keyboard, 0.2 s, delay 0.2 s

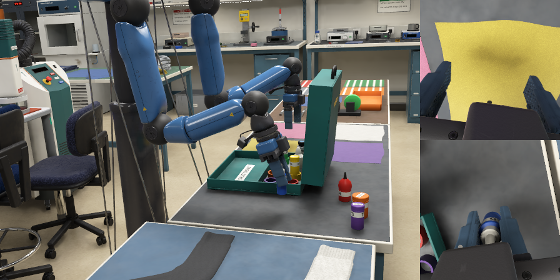R 175 486 1255, 31 94 -15, -42 0 -91, 26. L 303 484 1869, 0 100 0, -48 0 -88, 94. Base. Camera 586, -2 28 96, 100 6 0

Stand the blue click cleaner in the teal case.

R> a9 r3 w44 q3 x6
